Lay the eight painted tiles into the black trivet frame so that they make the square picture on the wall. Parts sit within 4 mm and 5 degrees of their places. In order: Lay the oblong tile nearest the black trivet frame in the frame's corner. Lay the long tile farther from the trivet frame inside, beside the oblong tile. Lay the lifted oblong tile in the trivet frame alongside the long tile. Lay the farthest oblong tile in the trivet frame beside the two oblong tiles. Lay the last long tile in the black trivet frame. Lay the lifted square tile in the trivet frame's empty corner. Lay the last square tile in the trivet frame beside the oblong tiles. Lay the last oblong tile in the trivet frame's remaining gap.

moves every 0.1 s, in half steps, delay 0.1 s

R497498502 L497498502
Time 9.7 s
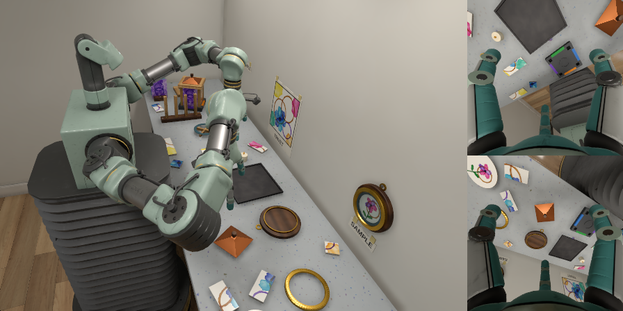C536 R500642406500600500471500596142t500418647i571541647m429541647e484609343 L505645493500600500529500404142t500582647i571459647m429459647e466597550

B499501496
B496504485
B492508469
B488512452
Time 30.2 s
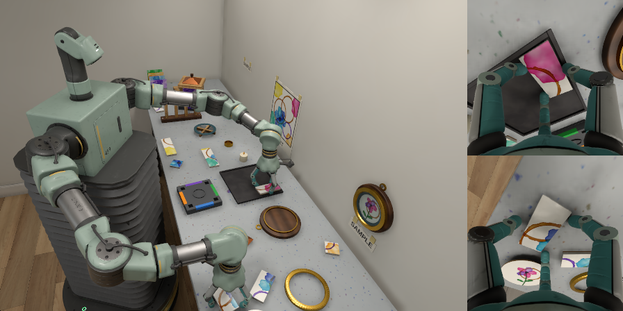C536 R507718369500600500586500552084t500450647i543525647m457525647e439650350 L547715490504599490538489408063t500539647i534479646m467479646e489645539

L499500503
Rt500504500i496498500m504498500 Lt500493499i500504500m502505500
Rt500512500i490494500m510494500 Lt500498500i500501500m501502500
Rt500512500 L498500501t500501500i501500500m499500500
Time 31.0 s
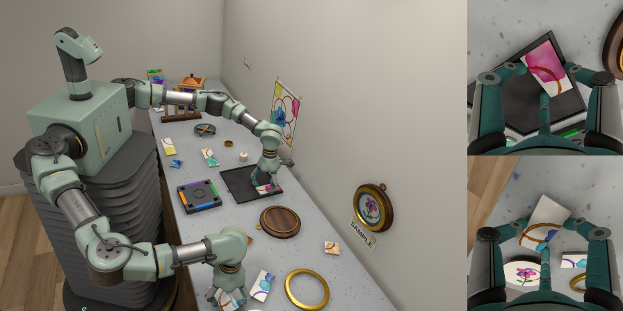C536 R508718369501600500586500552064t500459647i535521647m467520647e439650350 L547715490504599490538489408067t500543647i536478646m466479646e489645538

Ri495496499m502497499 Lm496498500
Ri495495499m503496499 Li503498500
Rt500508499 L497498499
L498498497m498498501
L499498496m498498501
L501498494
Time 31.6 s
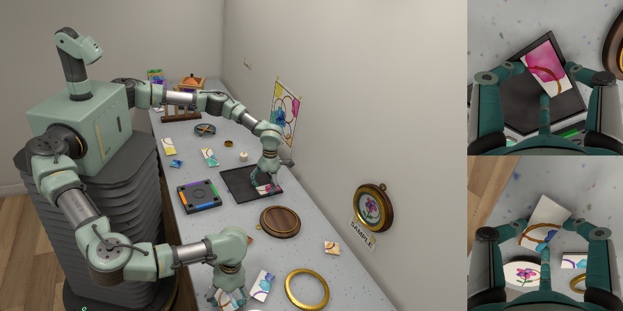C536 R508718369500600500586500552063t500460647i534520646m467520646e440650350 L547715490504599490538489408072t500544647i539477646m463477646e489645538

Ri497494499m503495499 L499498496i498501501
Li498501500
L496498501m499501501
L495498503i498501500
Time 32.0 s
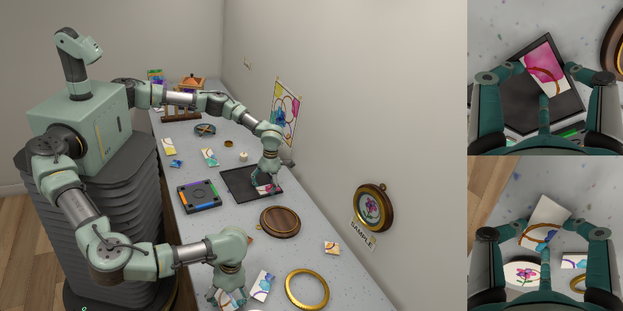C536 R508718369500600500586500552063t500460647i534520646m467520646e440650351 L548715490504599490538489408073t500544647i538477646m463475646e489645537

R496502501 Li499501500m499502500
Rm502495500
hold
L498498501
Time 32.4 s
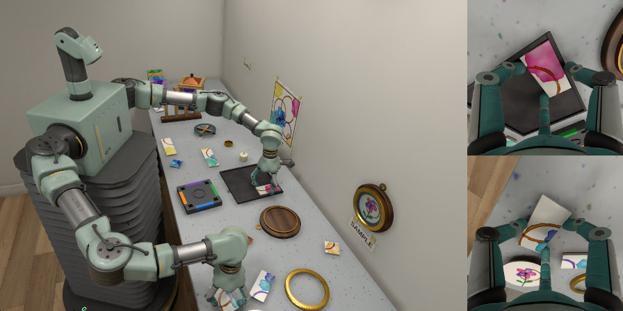C536 R508718369500600500585500552063t500460647i534520646m467520646e440650351 L548715490504599490538489408071t500544647i537478646m463477646e489645538

Lm499501500
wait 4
Rm501494499 L497498499
Lm501500500
hold
hold
R496484501 L497480499t500507499i506497500m494497500
R496462501 L496460501500502500500m492497500
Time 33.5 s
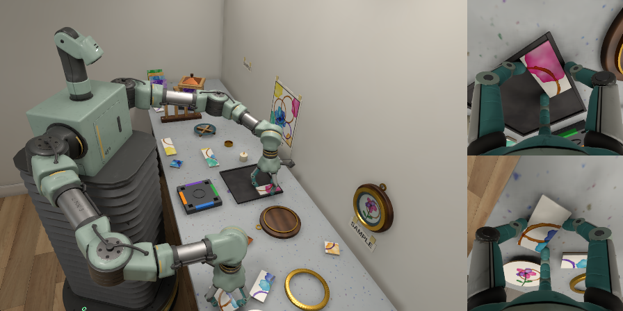C536 R508718369500600500585500552063t500460647i534520646m467519646e440650350 L548715490504599490538489408071t500544647i537478646m462477646e489645538

R494426509500494500500 L486430507501514497500
R490400521500484500500 L469414515502530496500i503499500m498499500
R479408552500460500500 L446428527504552495500
R469432580500438500500 L430454535507568496500
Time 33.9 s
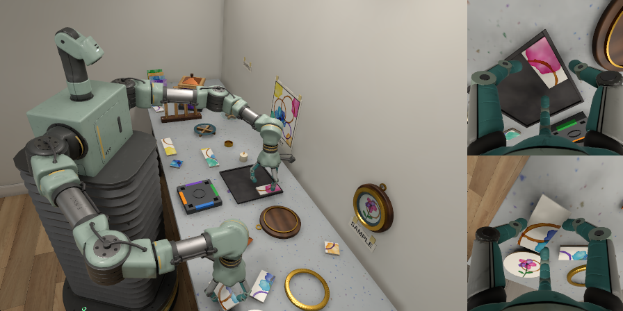C536 R507709370500600500584500554063t500459647i534520646m466519646e439645349 L546707490504599490532489406085t500550646i543475646m456474646e489640542

R464466601500420500500 L421482540507578496500m500501500
R463482606500414500500 L420492541507582496500
R464490608501414502500 L420494541508584497500
R461492608501414502500 L418494540508584497500
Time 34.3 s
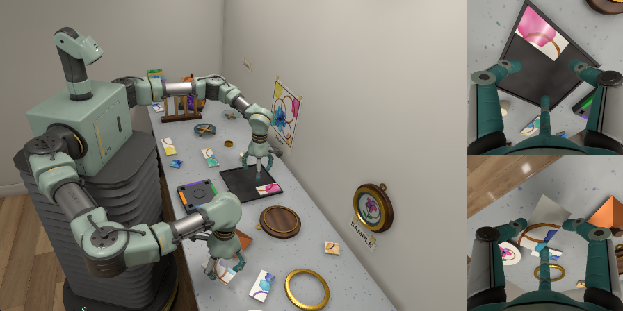C536 R502701384500600500556500583063t500459647i534520646m466519646e440640349 L534701497504600492491492401085t500550646i543475646m456475646e485634554

R460492606501414502500 L418494540508584497500
R462492605500416500500 L418494540506584498500
R464492598500420500500 L418494540506584498500
R467494591500426500500 L418494540507584500500
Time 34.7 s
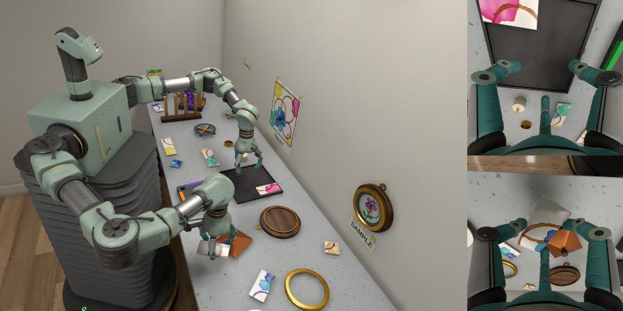C536 R496700402500600500509500600063t500459647i534520646m466519646e445638354 L521701503503600495445497417085t500550646i543475646m456475646e481631565

R469494580501434502500 L420494539507584500500
R473494571503442501500 L421494536506582501500
R478494560503450501500 L424494534506578501500
R481496551502458499500 L430494532506572501500
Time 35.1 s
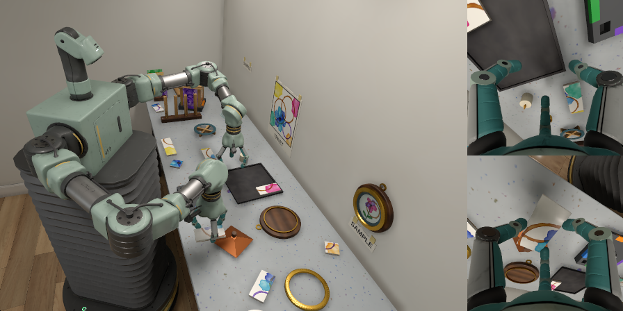C536 R491699417500600500469500595063t500459647i534520646m466519646e450636360 L508700510502600497412500453085t500550646i543475646m456475646e475627574

R483496540500468500500 L438494529506564501500
R486496529500476500500 L446496527504556502500
R491496516500486500500 L454496521502548503500
L461496517501540502500
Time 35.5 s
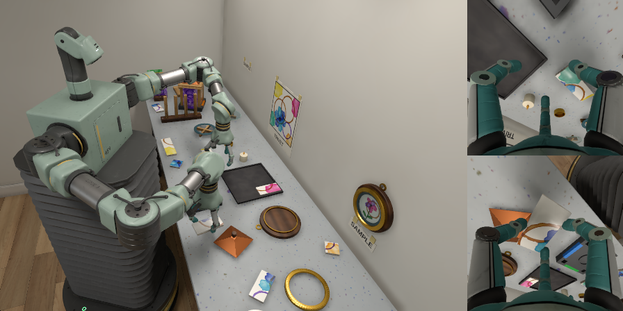C536 R489699424500600500449500586063t500459647i534520646m466519646e453635364 L497699516501600500400501490085t500550646i543475646m456475646e471625580

L469496511500532500500
L475496509500524500500
L484496506
Rt500509498i498494500m502496500
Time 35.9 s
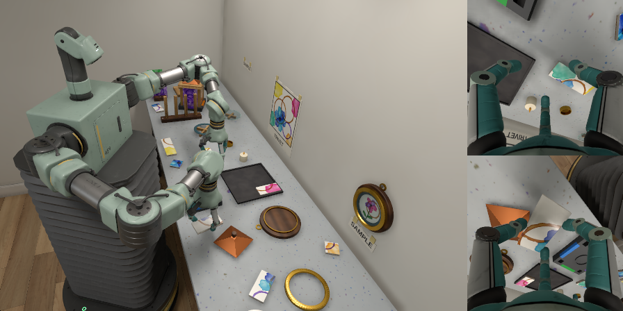C536 R488699425500600500447500585063t500459647i534520646m466519646e454635364 L492699518500600500401500511085t500550646i543475646m456475646e468624583

R497498499
hold
hold
hold
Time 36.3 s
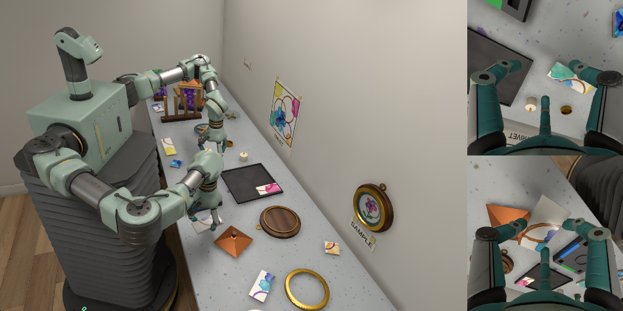C536 R488699425500600500447500585063t500459647i534520647m466519647e454635364 L491699519500600500401500514085t500550646i543475646m456475646e467624584

B500500501
B498499508
B495498521
B491497537
B488496551
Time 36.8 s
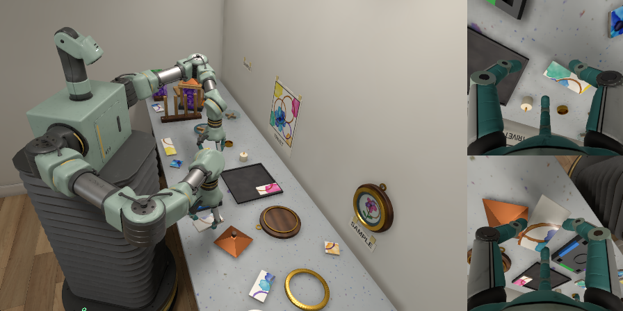C536 R489699429500600500444499583063t500459647i534520647m466519647e455635366 L488699522500600500401500510085t500550646i543475646m456475646e464624585

B485494563
B483493573
B481492578
B481492580
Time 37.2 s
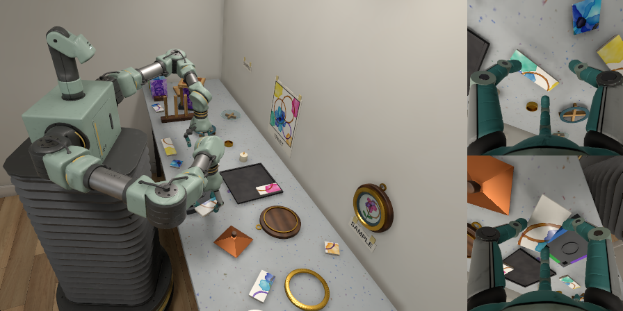C536 R488699448500600500430500571063t500459647i534520647m466519647e466635378 L471699540500600500400500492085t500550646i543475646m456475646e439624597

B481493578
B483493573
B485494564
B488495552
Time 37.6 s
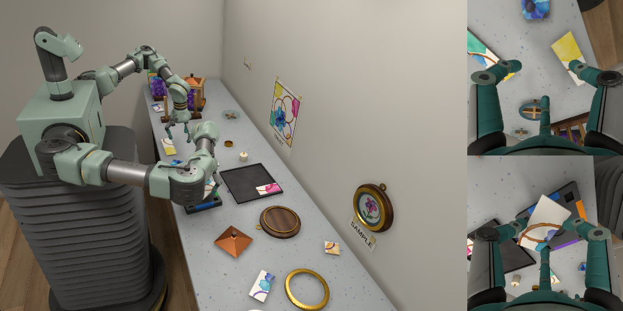C536 R483699469500600500417500555063t500459647i534520647m466519647e476635397 L447699556500600499404500472085t500550646i543475646m456475646e403624605

B491497538
B495498522
hold
hold
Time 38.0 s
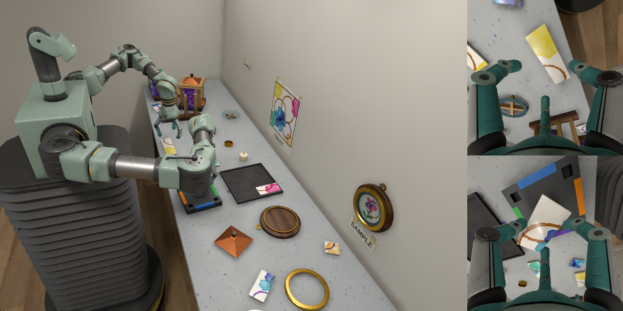C536 R479699479500600500412500547063t500459647i534520647m466519647e480635408 L435699561500600500407500463085t500550646i543475646m456475646e383624606

hold
hold
hold
L494512499
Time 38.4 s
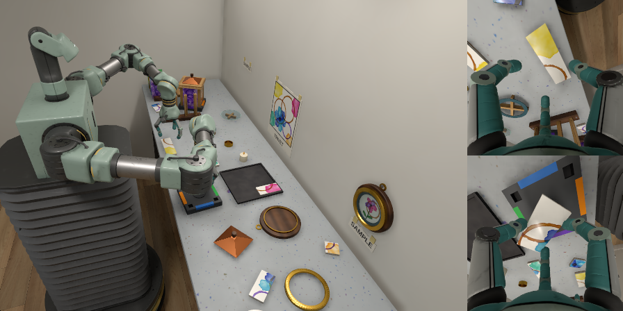C536 R480699479500600500412500547063t500459647i534520647m466519647e480635408 L436699561500600500407500463085t500550646i543475646m456475646e383624606

L493532500
L491560501
L489576502
L491576504
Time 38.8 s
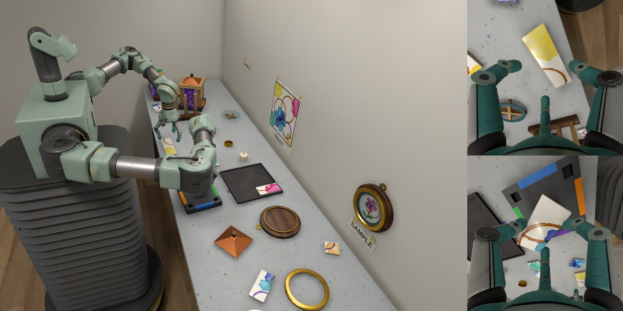C536 R480699479500600500412500547063t500459647i534520647m466519647e480635408 L435705561500600500407500463085t500550646i543475646m456475646e383626606

L492564503
L496548501
L496534498
L498520497
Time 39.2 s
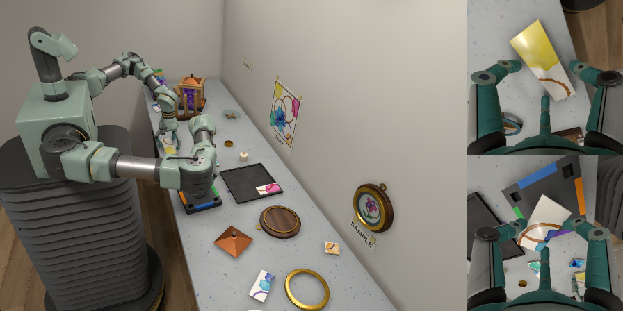C536 R480699479500600500412500547063t500459647i534520647m466519647e480635408 L434717562500600500407500463085t500550646i543475646m456475646e384633606

hold
hold
Lt500496500i496502500m505501500
Lt500488500i490506500m511505500
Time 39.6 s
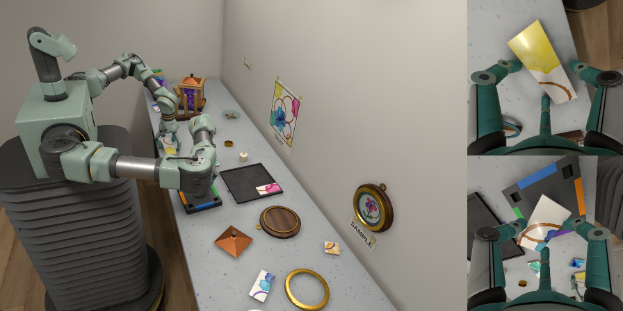C536 R480699478500600500412500547063t500459647i534520647m466519647e480635408 L434718562501600500407501463085t500550646i543475646m455475646e384634606

Lt500488500
Lt500488500i490506500m511506500
Lt500492500i490506500m510506500
Lt500499499i500501500m500501500
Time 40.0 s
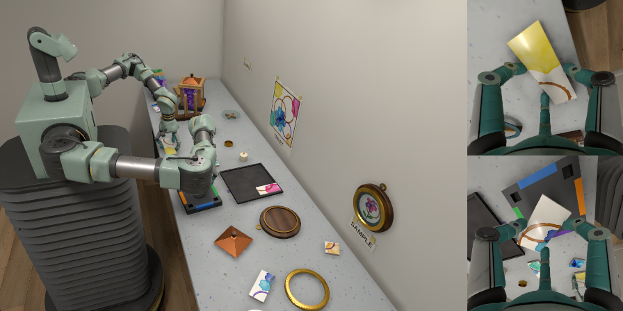C536 R480699478500600500412500547063t500459647i534520647m466519647e480635408 L434718562500600500407500463065t500541647i535479646m465479646e384634606

Lt500496499i497503500m502502500
Lt500493498i496504499m504503499
Lt500491498m504504499
Lt500492499i496504499
Lt500493499i496505499
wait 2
L497488499
L497470499
L497444499
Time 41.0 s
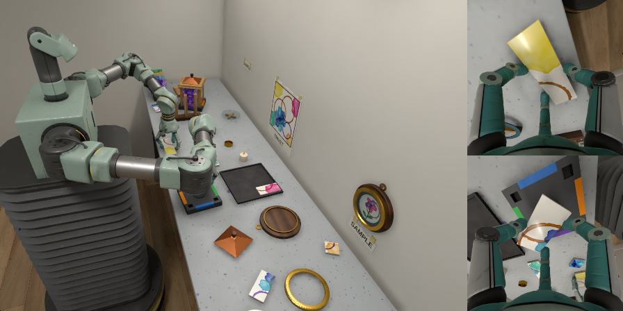C536 R480699478500600500412500547063t500459647i534520647m466519647e480635408 L434718562500600500407500463062t500541646i533480646m466480646e384634606

L499424498
L499416498i497506499m503505500
L502420499500496500500
L511436505500490500500
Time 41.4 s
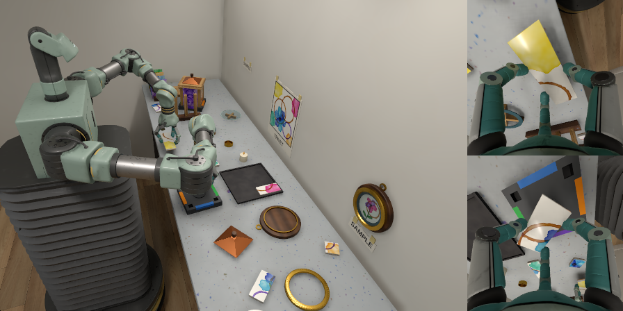C536 R480699479500600500412500547063t500459647i534520647m466519647e480635408 L434708562500600500407500463062t500541647i533481646m467480646e382629606

L519454511500484500500
L523472513500480500500
L522480512501482502500i497505499m502505499
L513488506
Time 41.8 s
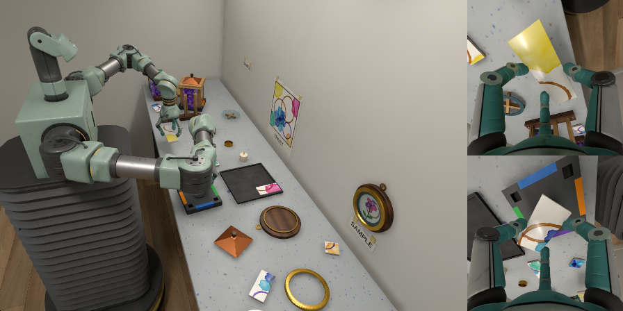C536 R480699479500600500412500547063t500459647i534520647m466519647e480635408 L437699564500600499410500456062t500541647i533481646m467480646e382625606

hold
L500496500502498499500
hold
hold
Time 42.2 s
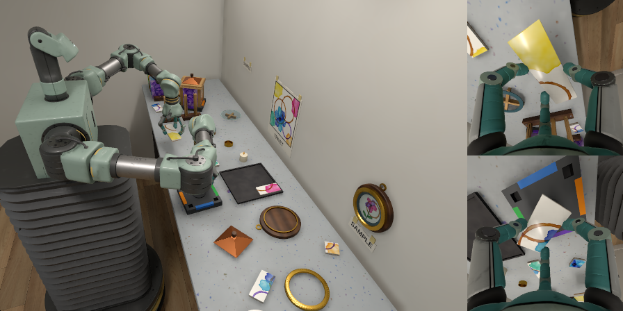C536 R480699479500600500412500547063t500459647i534520647m466519647e480635408 L438698565500600500412500452062t500541647i533481646m467481646e383624606

B501499500
B507495499
B517488497
B530479495
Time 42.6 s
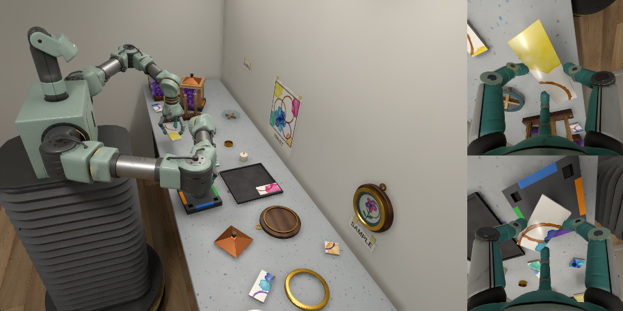C536 R480699478500600500412500547063t500459647i534520647m466519647e481635408 L439698565500600500413500451062t500541647i533481646m467481646e384624605

B540472494
B546468493
B546467493
B542470493
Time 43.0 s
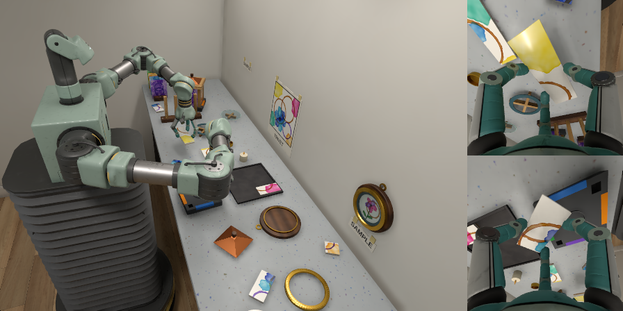C536 R498699471500600500413500549063t500459647i534520647m466519647e496636401 L458698558500600500412500453062t500541647i533481646m467481646e403624600

B534476495
B522484496
B510493498
hold
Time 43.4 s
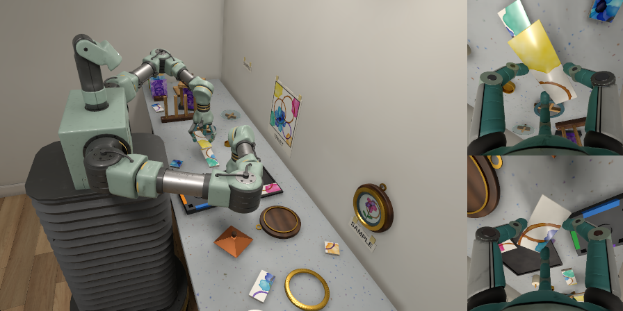C536 R515699464499600500413499550063t500459647i534520647m466519647e512635394 L476698551500600501411500454062t500541647i533481646m467481646e421624595

hold
hold
hold
hold
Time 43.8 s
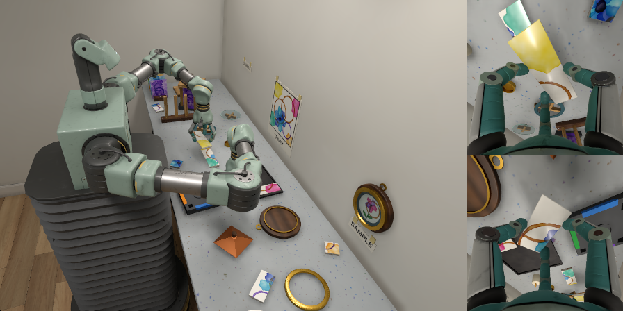C536 R514698464500600500413500550063t500459647i534520647m466519647e512635394 L475698552501600500411501454062t500541647i533481646m467481646e422624594

hold
hold
hold
hold
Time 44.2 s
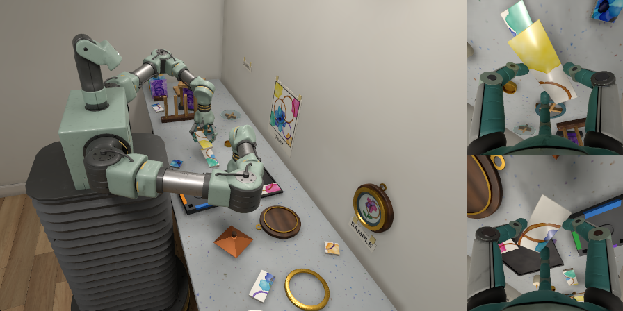C536 R515699464499600500413500550063t500459647i534520647m466519647e512635394 L477698552500600500411500454062t500541647i533481646m467481646e422624594

hold
hold
L499496496500498500500
L505496489502488499500
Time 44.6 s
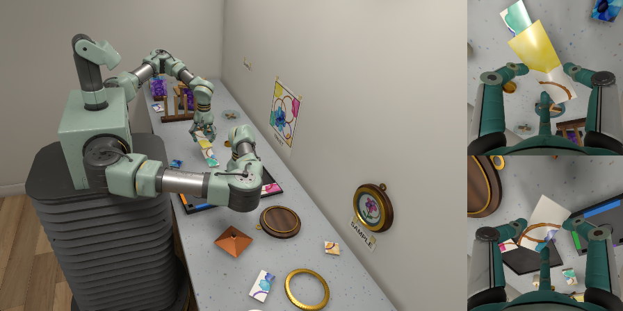C536 R515699464500600500413500550063t500459647i534520647m466519647e512635394 L476698552500600500411500454062t500541647i533481646m467481646e422624594

L513496479501476497500
L526498466501454497500
L536500452501436497500
L544500444501422497500
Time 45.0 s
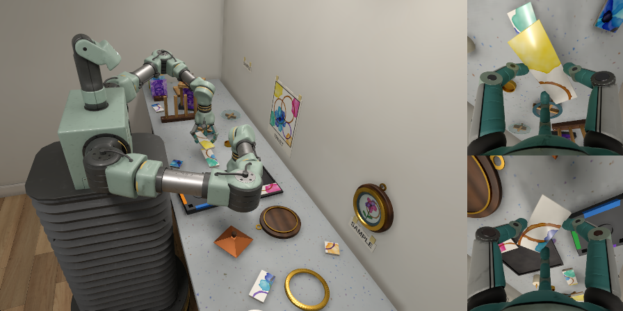C536 R515699464500600500413500550063t500459647i534520647m466519647e512635394 L478698549501600501417501444062t500541647i533481646m467481646e425625593

L548500439499416496500
L550498438499414496500
L549498436498412494500
L552498437498412494500m501505499
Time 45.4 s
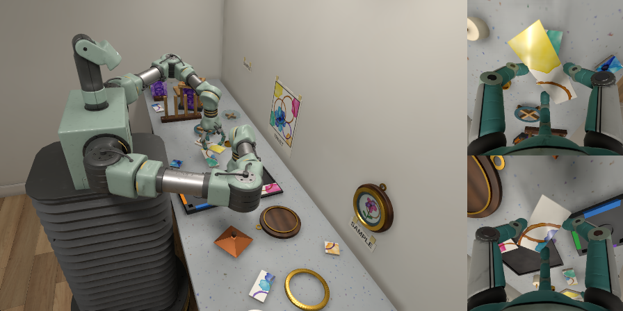C536 R515699464500600500413500550063t500459647i534520647m466519647e512635394 L486699540502600501451502413062t500541647i533481646m467481646e436627588

L550500438498412494500
L554500440497412495500
L554500445497412495500
L559498448497412495500
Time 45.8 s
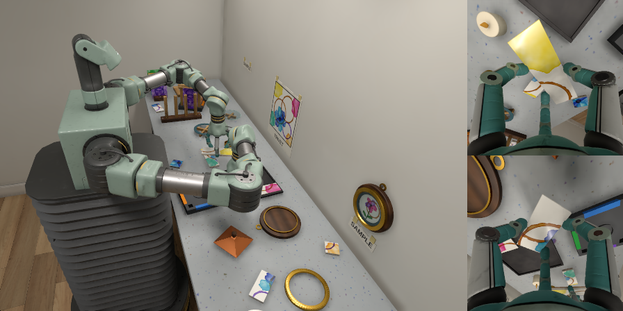C536 R515699464500600500413500550063t500459647i534520647m466519647e512635394 L495699530504600502500502400062t500541647i533481646m466481646e447631581

L561498455497412495500
L566498458496414493500
L567500463496414493500
L570500468496414493500
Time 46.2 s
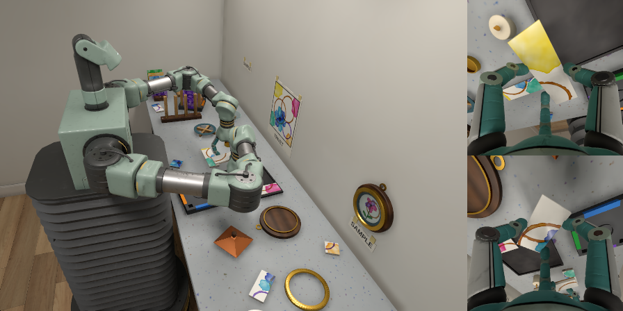C536 R515699464500600500413500550063t500459647i534520647m466519647e512635394 L506699522505600502549500413062t500541647i533481646m466481646e456635573

L570500472496412493500
L573498476496412493500
L574498477496412493500
L573498480496414493500
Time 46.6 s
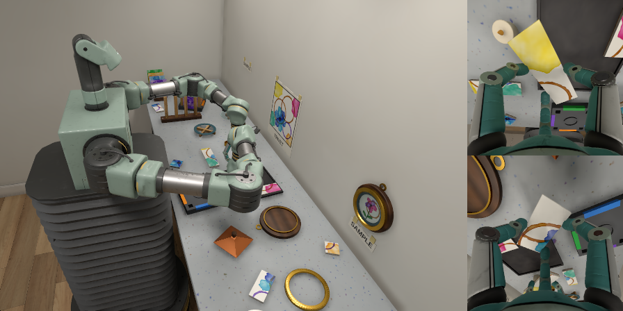C536 R515699464500600500413500550063t500459647i534520647m466519647e512635394 L518700517507600503585495448062t500541647i533481646m466481646e463638564

L574498482494414492500
L570500482494418492500
L565502483494424492500e531524438
L557510484494434494500e530528437
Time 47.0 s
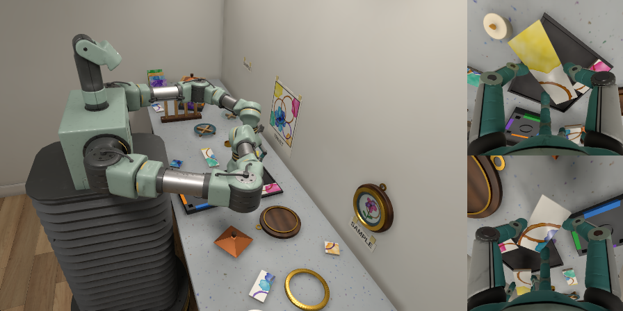C536 R515699464500600500413500550063t500459647i534520647m466519647e512635394 L531700513509600504600491496062t500541647i533481646m466481646e469641554

L549520487495442496500
L535536491496456498500
L523546494498470497500
L511544498
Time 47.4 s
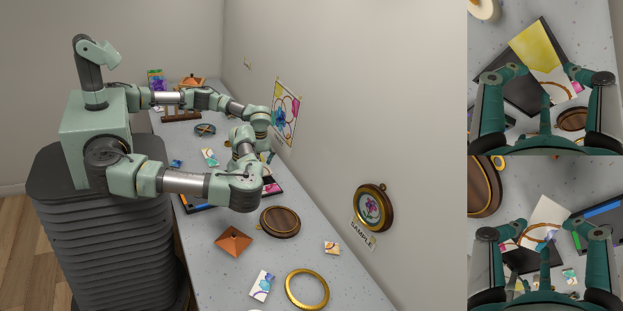C536 R515699464500600500413500550063t500459647i534520647m466519647e512635394 L540704511509599504594490531062t500541647i533481646m466481646e474645545

L502534499
L498520501
hold
hold
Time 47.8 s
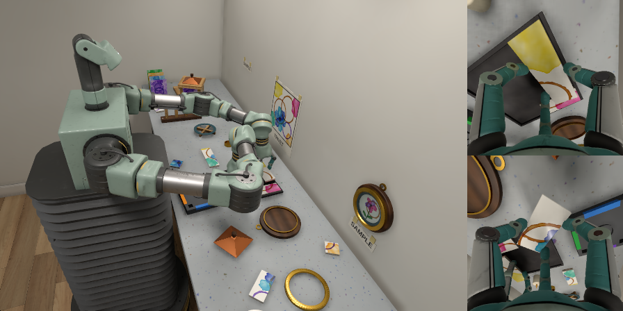C536 R515699464500600500413500550063t500459647i534520647m466519647e512635394 L542711511510599504592489537062t500541647i533481646m466481646e474650542

hold
L497496499500498500500
hold
hold
hold
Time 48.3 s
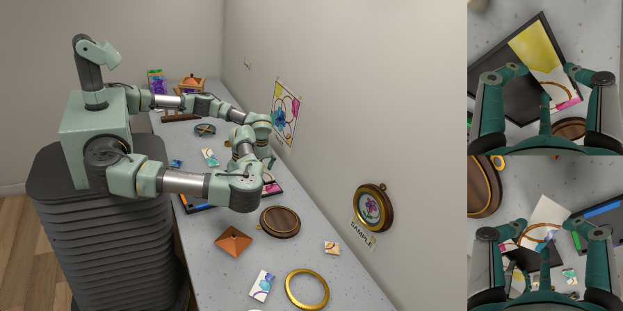C536 R515699464500600500413500550063t500459647i534520647m466519647e512635394 L542711511510599504592489538062t500541647i533481646m466481646e474650542

hold
hold
hold
L497496502
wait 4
L497496499
hold
hold
L497500499
L499504498
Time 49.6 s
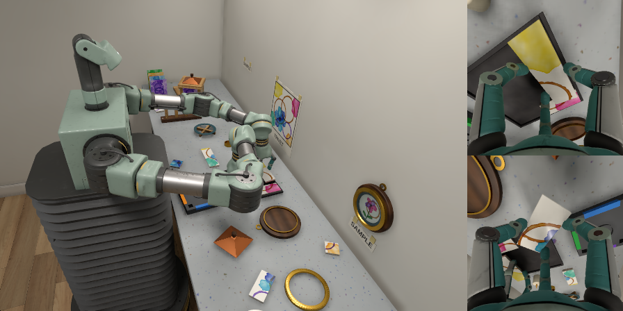C536 R515699464500600500413500550063t500459647i534520647m466519647e512635394 L542711511510599504592489538062t500541647i533481646m466481646e474650542

L499508498
L497510499
L497514499
L497518499
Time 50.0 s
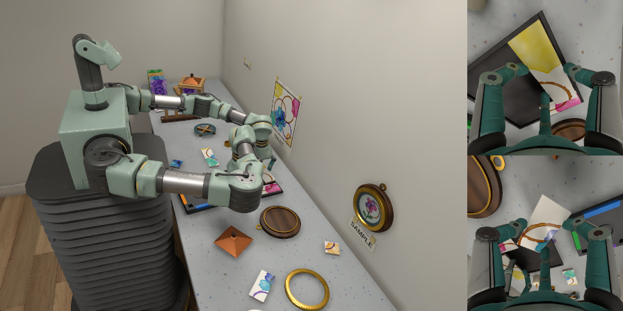C536 R515699464500600500413500550063t500459647i534520647m466519647e512635394 L542713511510599504592489538062t500541647i533481646m466481646e474651542

L497514499
L498508497t500494499i498504499m501503499
Lt500498500i499501500m500501500
Lt500501500i501500500m499500500
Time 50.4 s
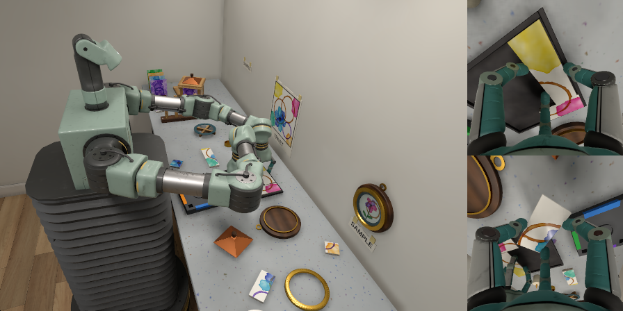C536 R515699464500600500413500550063t500459647i534520647m466519647e512635394 L542715511510599504592489538062t500541647i533481646m466481646e474653541

Lt500502500i502499500m498499500
Lt500503500i503498500m496498500
hold
Lt500501500
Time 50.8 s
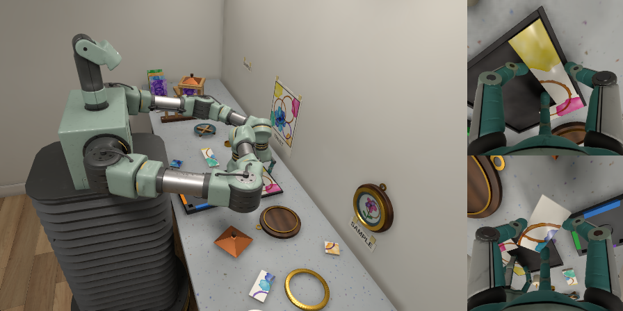C536 R515699464500600500413500550063t500459647i534520647m466519647e512635394 L542715510510599504592489538066t500544647i534480646m465480646e474653541

Lt500499500i502499500
Lm498499501
L499496503
L502496503
L505496504
L504496502
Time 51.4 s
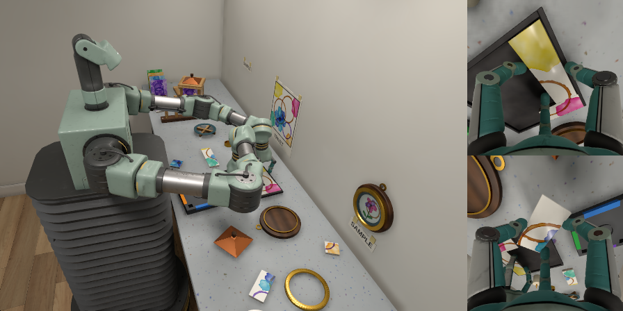C536 R515699464500600500413500550063t500459647i534520647m466519647e512635394 L542715511510599504592489538070t500544647i536479646m463479646e474653541

hold
Li499500500
Li499501500m499501500
L496496501
Lm500501500
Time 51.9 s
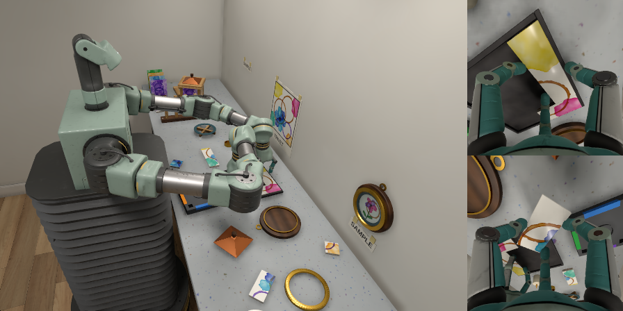C536 R515699464500600500413500550063t500459647i534520647m466519647e512635394 L543715511510599504592489538070t500544647i536478646m462479647e474652540

hold
Lm501500500
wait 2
L492498498
L488498496
hold
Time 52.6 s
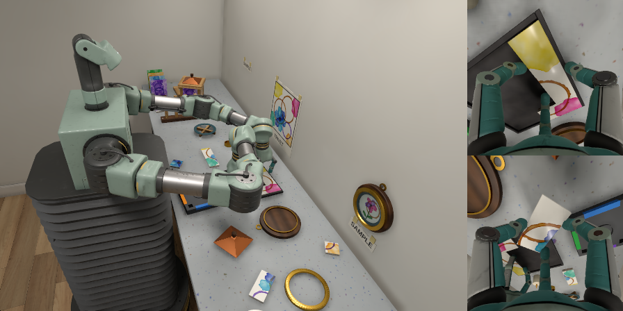C536 R515699464500600500413500550063t500459647i534520647m466519647e512635394 L543715511510599504592489538070t500544647i536479646m463479647e474652540

L493494497t500503500i504498501m497498500
L497478499t500507500i507496501m494496500
R499496503500498500500 L496456501500498500500i507496500
R504498514501490497500 L485424510499494498500
